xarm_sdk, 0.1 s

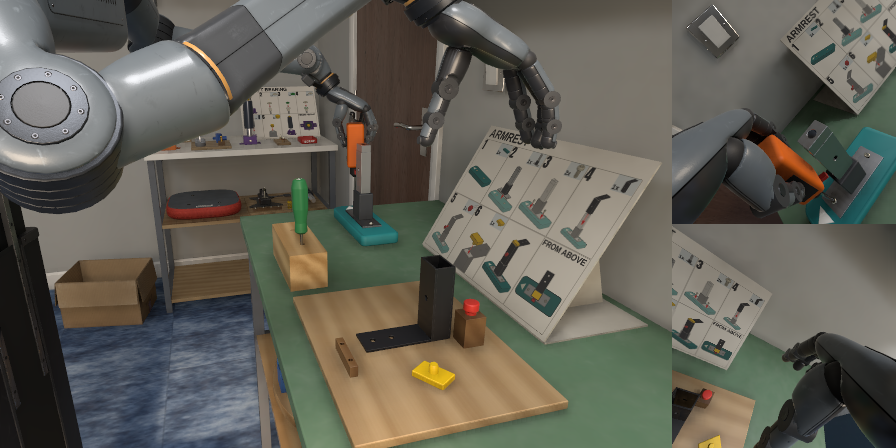R 586 -149 323, 0 0 -100, 100 0 0, 96, tips 17 -13 122, 29 106 124, 6 107 125, -18 107 121. L 503 528 213, 5 -1 -100, -99 9 -5, 35, tips 20 -21 123, 26 -74 125, 6 -72 124, -14 -43 56. Camera 405 -678 400, 4 95 -32, 100 -4 -1
right.set_servo_cartesian([585.8, -149.4, 323.4, 179.9, -0.1, 90.0])
right.set_gripper_position(850)
right.move_thumb(16.8, -12.7, 121.9)
right.move_index(29.1, 105.9, 123.5)
right.move_middle(5.6, 107.0, 124.6)
right.move_ring(-18.0, 106.8, 121.1)
left.set_servo_cartesian([502.8, 527.7, 212.7, -177.0, -0.3, -95.3])
left.set_gripper_position(311)
left.move_thumb(20.1, -21.2, 122.9)
left.move_index(26.0, -73.6, 124.5)
left.move_middle(5.6, -72.0, 123.9)
left.move_ring(-13.5, -42.6, 56.4)

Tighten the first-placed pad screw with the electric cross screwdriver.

right.set_servo_cartesian([588.4, -146.9, 322.8, 180.0, 0.0, 90.0])
left.set_servo_cartesian([500.8, 528.7, 197.6, -177.5, -0.6, -95.3])
left.set_gripper_position(179)
left.move_thumb(21.9, -57.8, 110.1)
left.move_index(24.9, -53.6, 119.5)
left.move_middle(5.6, -54.4, 118.0)
left.move_ring(-13.3, -41.8, 57.2)
